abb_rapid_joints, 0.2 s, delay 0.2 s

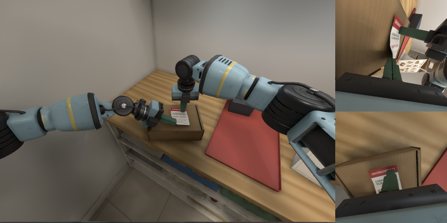R joints 110 12 -86 64 85 -91 50, 602 -72 89, 1 0 -100, 2 -100 0, 0. L joints 102 35 -93 98 -61 28 -137, 516 -22 101, 8 -87 -49, 5 -49 87, 0. Torso joints 431. Base. Head 0 45. Camera 181 0 494, 71 0 -71, 0 -100 0
T_ROB_R: MoveAbsJ [109.9,12.4,-86.2,64.2,85.0,-90.8,50.5], vmax, fine, tool0;
T_ROB_R: g_MoveTo 0.0;
T_ROB_L: MoveAbsJ [102.2,34.9,-93.5,97.7,-60.8,28.3,-136.9], vmax, fine, tool0;
T_ROB_L: g_MoveTo 0.1;
Set_torso [431.3];
Set_base [0.0,0.0,0.0];
Set_head [0.1,45.0];

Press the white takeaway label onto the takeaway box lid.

T_ROB_R: MoveAbsJ [109.6,12.3,-86.4,63.8,84.9,-90.6,50.3], vmax, fine, tool0;
T_ROB_R: g_MoveTo 0.3;
T_ROB_L: MoveAbsJ [102.3,34.9,-93.5,97.8,-60.9,28.3,-136.8], vmax, fine, tool0;
T_ROB_L: g_MoveTo 16.9;
Set_base [0.1,0.1,0.0];
